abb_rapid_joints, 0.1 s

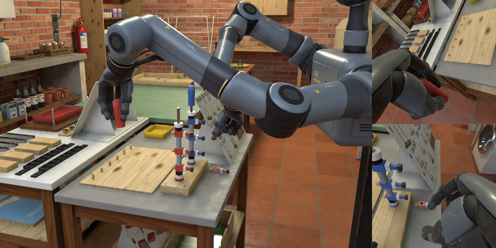R joints 119 36 -114 105 -73 91 31, 432 -87 190, 45 -14 -88, -54 -83 -15, 16, tips 17 24 123, 26 69 125, 6 44 74, -13 40 66. L joints 72 49 -32 70 88 -86 -25, 699 203 341, 0 1 -100, -55 83 0, 15, tips 17 -33 123, 25 -63 124, 6 -65 124, -14 -59 121. Torso joints 610. Base. Camera 520 1105 586, 2 -96 -29, -100 -2 0
T_ROB_R: MoveAbsJ [119.1,36.3,-114.0,104.7,-72.8,90.6,31.1], vmax, fine, tool0;
T_ROB_R: g_MoveTo 16.3;
T_ROB_R: Set_thumb [17.0,23.7,123.4];
T_ROB_R: Set_index [25.5,68.8,124.7];
T_ROB_R: Set_middle [5.6,44.2,74.4];
T_ROB_R: Set_ring [-13.1,40.2,66.3];
T_ROB_L: MoveAbsJ [71.8,48.8,-32.2,70.2,87.8,-85.8,-24.9], vmax, fine, tool0;
T_ROB_L: g_MoveTo 14.6;
T_ROB_L: Set_thumb [17.0,-32.6,123.0];
T_ROB_L: Set_index [25.0,-62.9,124.0];
T_ROB_L: Set_middle [5.6,-64.6,124.4];
T_ROB_L: Set_ring [-13.6,-58.8,121.3];
Set_torso [610.5];
Set_base [0.0,0.0,0.0];

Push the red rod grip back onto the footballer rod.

T_ROB_R: MoveAbsJ [115.8,40.8,-116.6,110.1,-75.3,87.1,30.1], vmax, fine, tool0;
T_ROB_R: g_MoveTo 16.1;
T_ROB_R: Set_thumb [17.1,23.6,123.4];
T_ROB_R: Set_index [25.8,68.8,124.7];
T_ROB_R: Set_middle [5.6,44.2,74.6];
T_ROB_R: Set_ring [-13.3,39.9,66.0];
T_ROB_L: MoveAbsJ [70.5,48.8,-32.2,76.1,87.0,-85.2,-19.9], vmax, fine, tool0;
T_ROB_L: g_MoveTo 0.0;
T_ROB_L: Set_thumb [18.2,-44.8,119.1];
T_ROB_L: Set_index [25.0,-56.9,122.1];
T_ROB_L: Set_middle [5.6,-59.3,122.1];
T_ROB_L: Set_ring [-13.7,-58.7,121.3];
